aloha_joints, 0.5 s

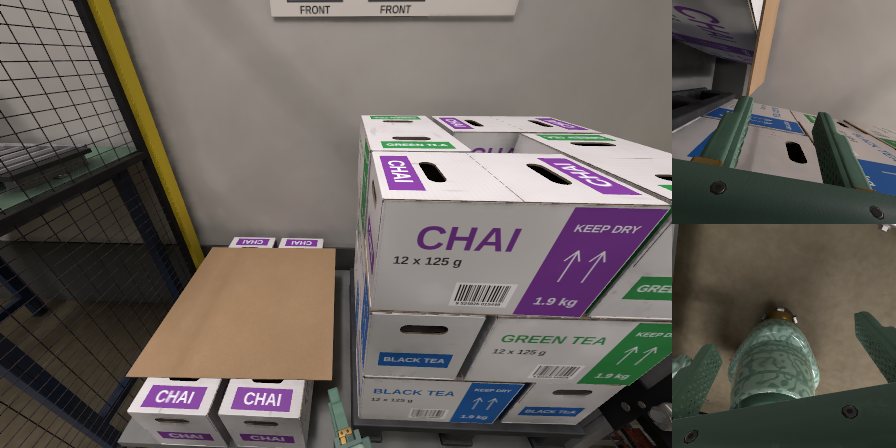R joints 77 147 -46 139 -83 95 -167, 273 -449 590, 0 1 -100, -65 -76 0, 110. L joints 43 3 -83 66 -10 -137 76, 520 101 232, 83 56 0, 0 -1 100, 50. Torso joints 74. Base. Head 17 33. Camera 291 26 837, 80 25 -55, 29 -96 0
[0.756, 0.046, -1.457, 1.150, -0.182, -2.392, 1.325, 0.46, 1.343, 2.558, -0.805, 2.421, -1.450, 1.658, -2.918, 1.00, 0.074, 0.000, 0.000, 0.000, 0.298, 0.580]

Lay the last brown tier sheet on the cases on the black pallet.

[0.845, 0.005, -1.494, 0.882, -0.187, -2.174, 1.366, 0.46, 1.343, 2.558, -0.805, 2.421, -1.450, 1.658, -2.918, 1.00, 0.074, 0.000, 0.000, 0.000, 0.297, 0.577]
